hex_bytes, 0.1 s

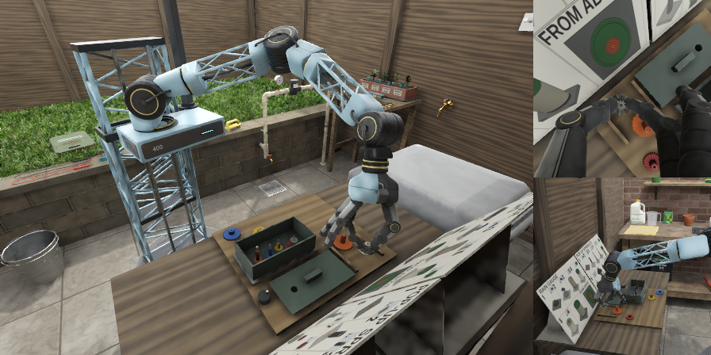R 241 498 498, -6 92 -38, -98 2 21, 15, tips 0 -19 176, 30 97 176, 0 19 179, -30 108 170. Camera 1434, -1 52 85, 100 3 0

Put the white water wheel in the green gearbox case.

83282178A8147FF7CBFF0800800800800800800800800800800800800
